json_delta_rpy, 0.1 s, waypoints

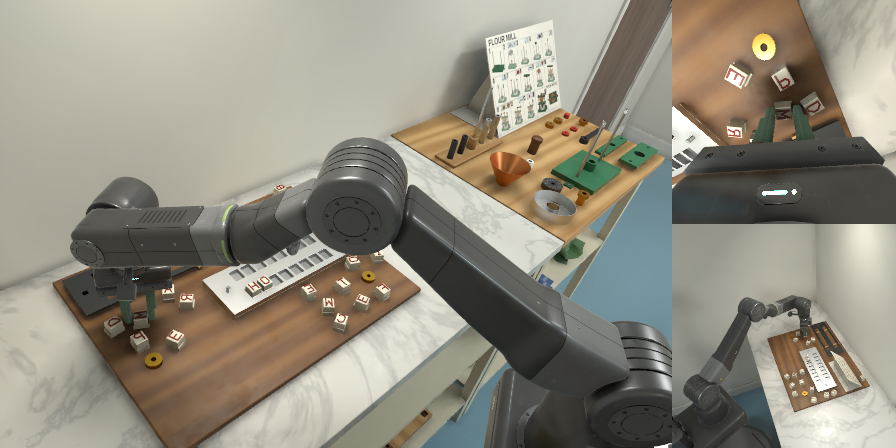R 777 48 861, 0 0 -100, 79 61 0, 26. Base. Camera 353 530 1588, 18 -76 -63, -93 -34 14

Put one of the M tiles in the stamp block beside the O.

{"arm": {"position": {"x": -0.2, "y": 0.6, "z": -4.1}, "rotation": {"roll": 0.0, "pitch": -0.1, "yaw": -0.5}, "grip": 0.00}, "base": {"forward": -0.1, "left": 0.2, "turn_left": 0.0}}
